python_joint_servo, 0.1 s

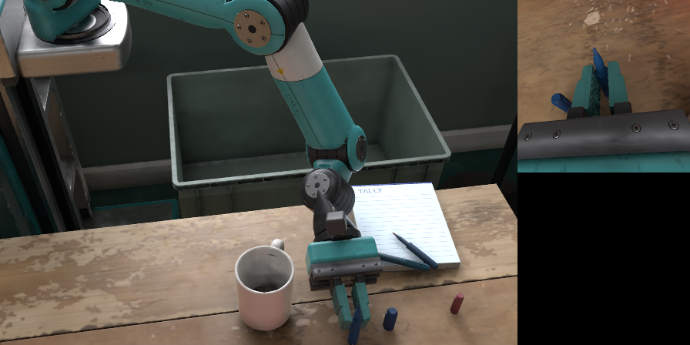R joints 33 84 75 63 -24 -121, 594 -604 46, -1 -97 -25, -100 1 0, 13. Torso joints 679. Camera 413 -1017 743, 9 71 -70, 99 -14 -1
arm.servo_j([0.583, 1.465, 1.308, 1.096, -0.413, -2.112])
arm.gripper.move(0.013)
torso.move(0.679)

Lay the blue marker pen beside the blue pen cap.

arm.servo_j([0.585, 1.459, 1.314, 1.087, -0.412, -2.115])
arm.gripper.move(0.000)
